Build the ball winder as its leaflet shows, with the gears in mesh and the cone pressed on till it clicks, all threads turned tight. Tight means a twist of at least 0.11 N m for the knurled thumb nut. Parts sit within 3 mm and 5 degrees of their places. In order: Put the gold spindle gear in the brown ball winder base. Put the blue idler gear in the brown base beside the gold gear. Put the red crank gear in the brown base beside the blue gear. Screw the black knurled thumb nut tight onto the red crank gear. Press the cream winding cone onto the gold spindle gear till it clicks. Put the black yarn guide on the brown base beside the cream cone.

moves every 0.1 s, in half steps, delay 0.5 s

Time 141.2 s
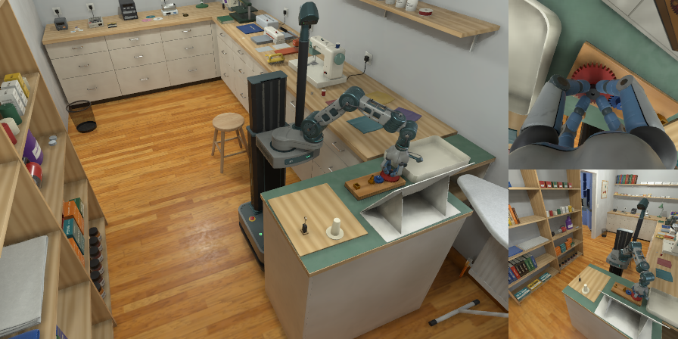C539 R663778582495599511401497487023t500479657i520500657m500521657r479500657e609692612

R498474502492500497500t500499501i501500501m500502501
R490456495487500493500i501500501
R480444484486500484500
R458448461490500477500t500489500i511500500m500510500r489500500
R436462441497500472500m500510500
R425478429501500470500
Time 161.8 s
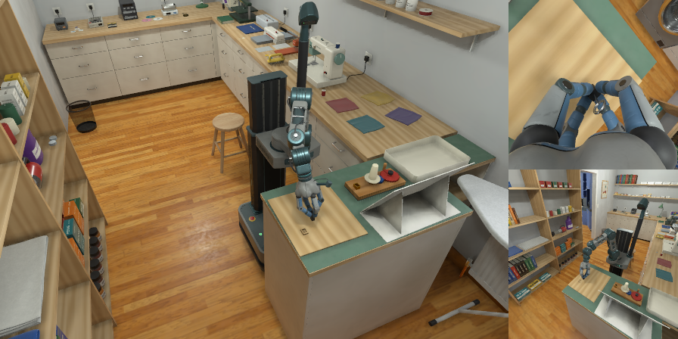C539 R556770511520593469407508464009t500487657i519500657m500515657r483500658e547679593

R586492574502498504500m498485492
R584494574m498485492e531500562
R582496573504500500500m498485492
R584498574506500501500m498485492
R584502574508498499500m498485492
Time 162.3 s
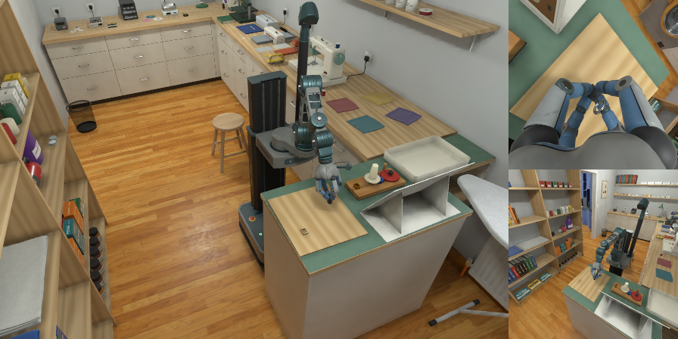C539 R579765531515593468406503465009t500487657i519500657m500515657r483500658e560675615

R581508571508496497500m498485492
R573512564509496495500m498485492
R562516555509498495500m498485492
R540522535m498485492
R520528516m498485492
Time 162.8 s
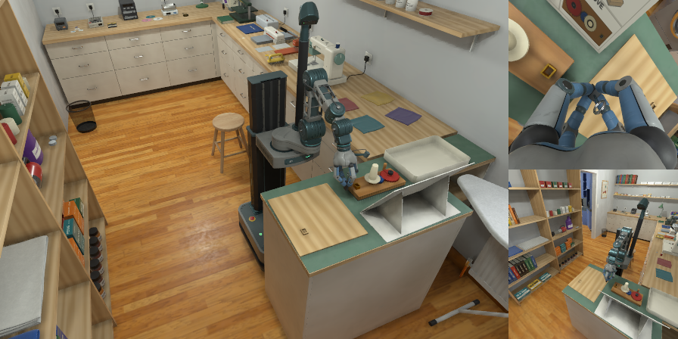C539 R601764550514594471407503464009t500487657i519500657m500515657r483500658e567675631

R506520505502498498500t499509496m498485492
Rt499509496m498485492
Rt499509496m498485492
Rm497485491r516500491
R500500500t499509495m497485491
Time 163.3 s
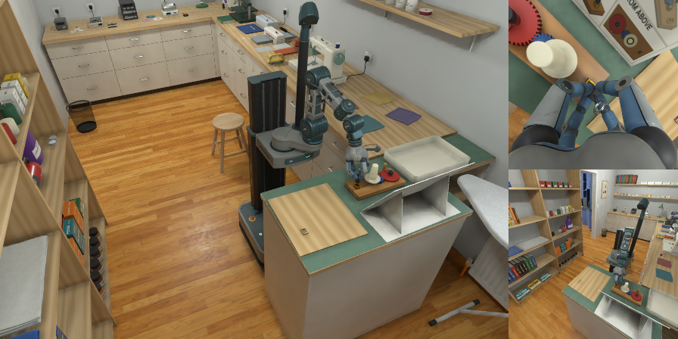C539 R617768564517596476407508463009t500487657i519500657m500515657r483500658e571675635

R500504500t499509495m497485491
R500512500500502498500t499509495m497485491
R500518500t499509496m497485492
R498516500t499509496m497485492
R498510500t499509496m497485492
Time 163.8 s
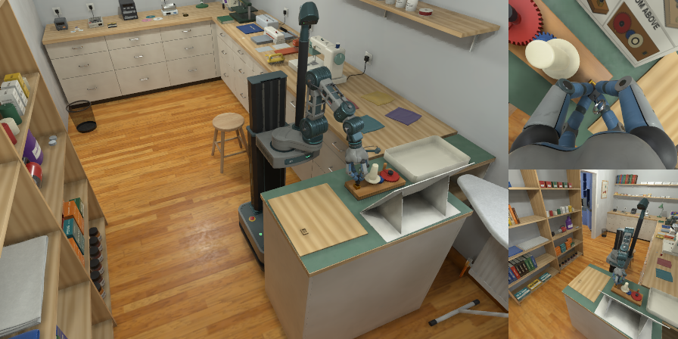C539 R617770565518596477408509462009t500487657i519500657m500514657r483500658e572675634

Rt499509495m497485491
R500502500t499509495m497485491
Rt499509495m497485491r517500491
Rt499509496m497485492r516500492
R500500500t499509496m497485492
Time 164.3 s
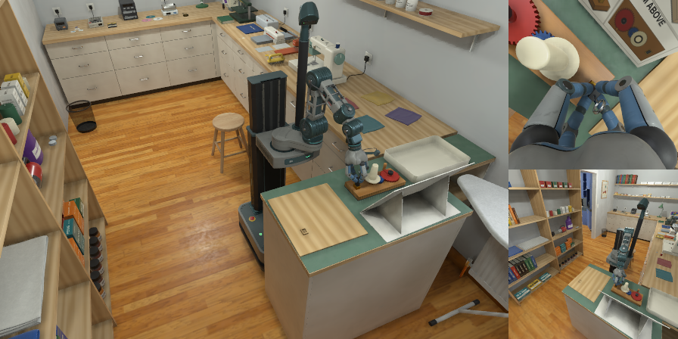C539 R617773565519596477408510463009t500487657i519500657m500515657r483500657e572675633

R500506500t499509496m497485492
R500512500t499509495m497485492r517500491
R500516500t499509495m497485492
R500514500t499509495m497485492
R500508500t499509496m497485492
Rt499509496m497485492
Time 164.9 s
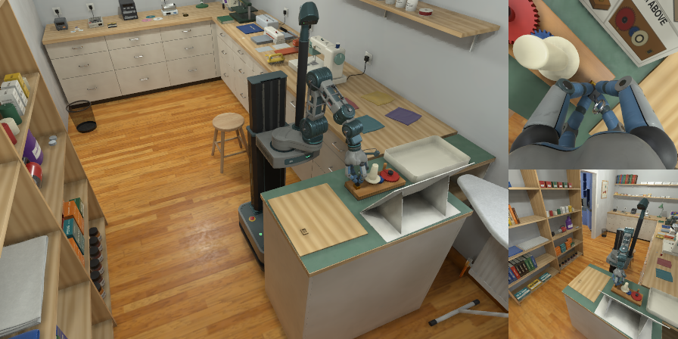C539 R617774565519596477408510463009t500487657i519500657m500515657r483500658e572675632

R498500500t499509496m497485492r516500492
Rt499509495i487500493m497485492r517500491
Rt499509495m497485492
Rt500504498i493500497m498492496r509500496
Rt500500501i500500501m500499500r499500500
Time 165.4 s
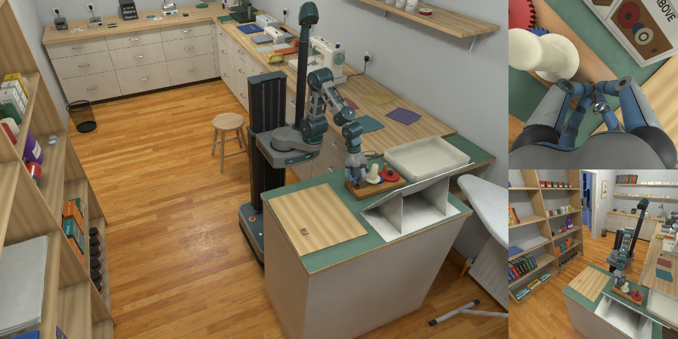C539 R617777565519596477408510463009t500487657i518500657m500515657r483500657e573675631

Rt500498500i502500500m500502500r498500500
Rt500496500i504500500m500504500r496500500
Rt500488499i510500499m500510499r491500499
Rm500510500
Rt500493500i503500500m500506500r496500500
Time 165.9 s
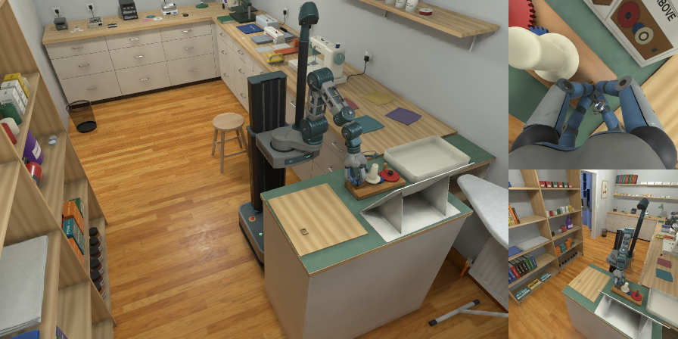C539 R617777565519596477408510463009t500487657i519500657m500515657r483500658e573675631

Ri499500500
hold
hold
R500482500
R500462500
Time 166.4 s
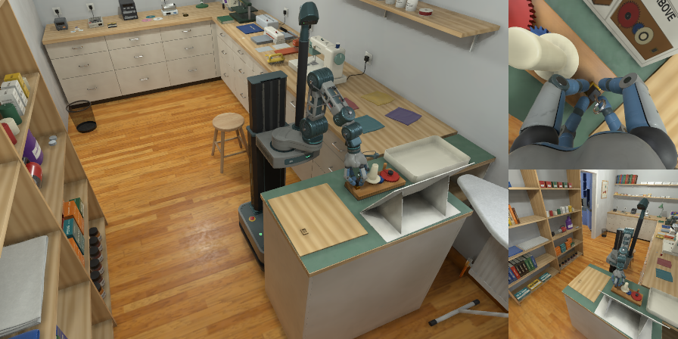C539 R617777565519596477408510463029t500476657i527500657m500524657r475500657e573675631

R500440500
R500422500
R495410506
R486410515t500494500i506500500m500507500r493500500
R468424535500500504500t500487500i513500500m500514500r486500500
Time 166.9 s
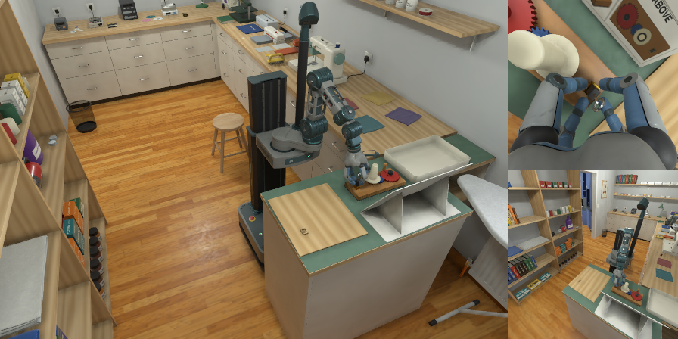C539 R617775565519596477408510463033t500474657i527500657m500526657r474500658e573675631

R452442551497500506500
R445454558495500506500
R448462555
R461474542500500504500
R475482527
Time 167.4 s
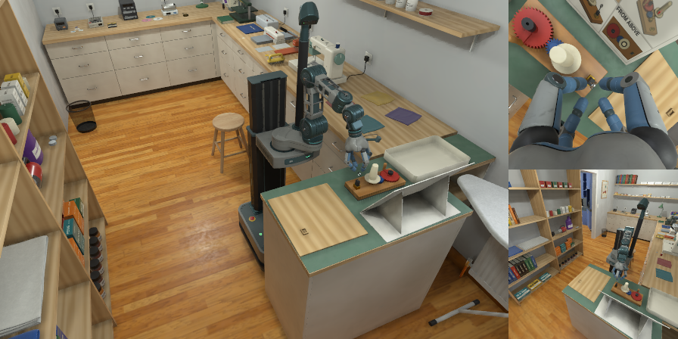C539 R615753567519595477408509463040t500470657i529500657m500529657r471500658e567675641

R486492515
R496498504500500502500
hold
R500500500
hold
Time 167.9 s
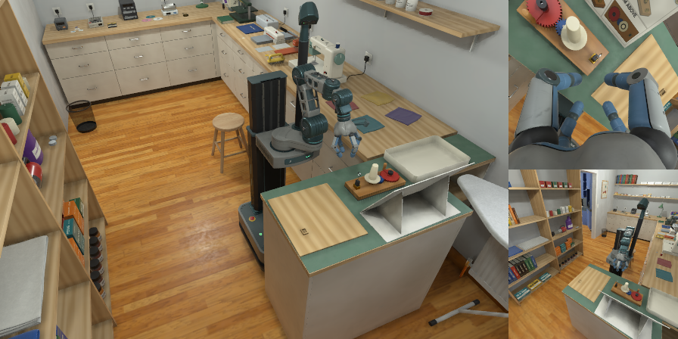C539 R603743580516595474407506463060t500461657i539500657m500539657r460500658e558681660

hold
hold
hold
hold
hold
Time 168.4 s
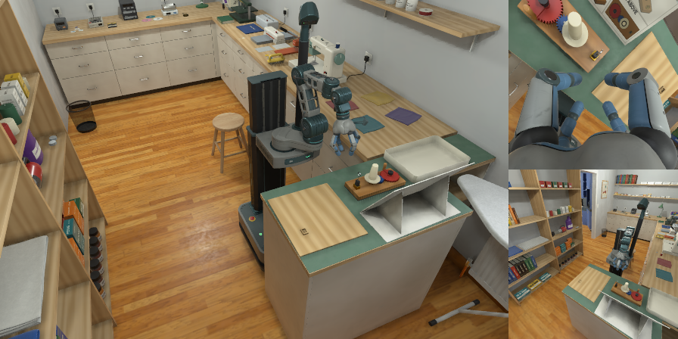C539 R602742581515595474407505463060t500461657i539500657m500539657r460500658e558682662

hold
hold
hold
hold
hold
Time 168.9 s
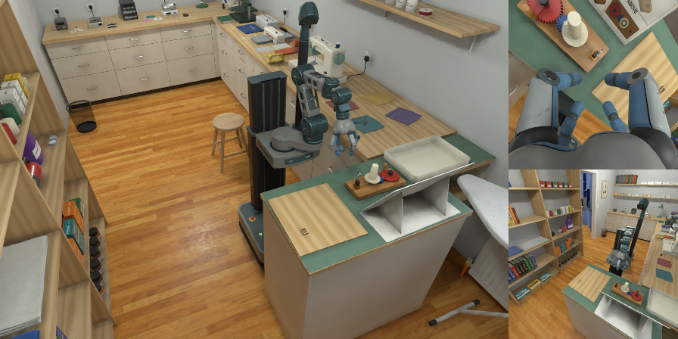C539 R602742581515595474407505463060t500461657i539500657m500539657r460500658e558682662

hold
hold
hold
hold
hold
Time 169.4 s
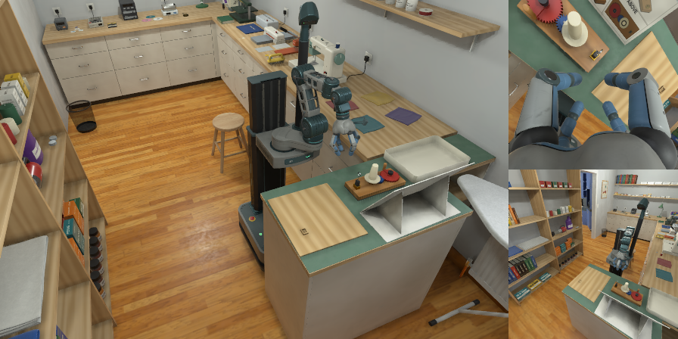C539 R602742581515595474407505463060t500461657i539500657m500539657r460500658e558682662

done
